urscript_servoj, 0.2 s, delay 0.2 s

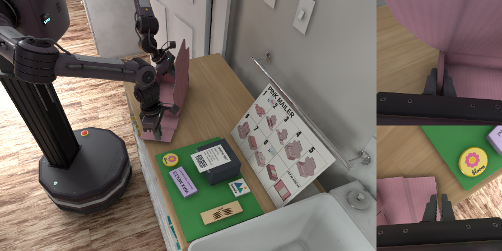R joints 94 33 -120 81 -59 2 -40, 562 -212 51, 11 0 -99, 0 -100 0, 9. L joints 78 40 -112 101 -33 -48 -45, 567 143 40, 66 1 -76, 3 -100 1, 9. Torso joints 751. Base. Camera 810 -888 885, -13 66 -74, 98 20 0
servoj([1.6463, 0.5817, -2.0991, 1.4218, -1.0247, 0.0433, -0.7052]) # right
rq_move(234) # right
servoj([1.3616, 0.7038, -1.9494, 1.7669, -0.5815, -0.8333, -0.7888]) # left
rq_move(234) # left
set_torso([0.751])
set_base([0.000, 0.000, 0.0000])

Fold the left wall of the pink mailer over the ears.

servoj([1.5771, 0.4905, -2.1272, 1.1886, -1.0492, 0.2025, -0.8162]) # right
rq_move(233) # right
servoj([1.3586, 0.7050, -1.9862, 1.7687, -0.5160, -0.8527, -0.8294]) # left
rq_move(238) # left
set_base([0.000, 0.000, 0.0004])
